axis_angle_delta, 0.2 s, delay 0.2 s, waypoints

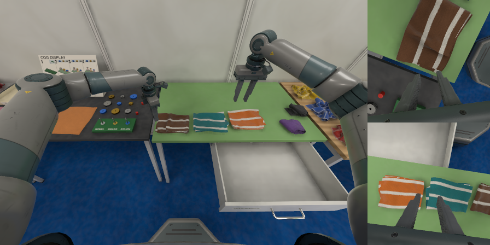R 678 -286 1044, 1 0 -100, -1 100 0, 40. L 693 174 898, 1 0 -100, -86 -51 -1, 39. Base. Head 0 48. Camera 123 2 1473, 67 0 -74, 0 -100 0

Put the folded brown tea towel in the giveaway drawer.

right position: 0.8 -0.1 -0.6; rotation: -0.65 0.75 0.15 1.0
left position: 0.8 -0.1 -0.6; rotation: 0.29 0.90 0.31 0.4
base: 0.0 0.0 0.0
head: 0.2 0.0
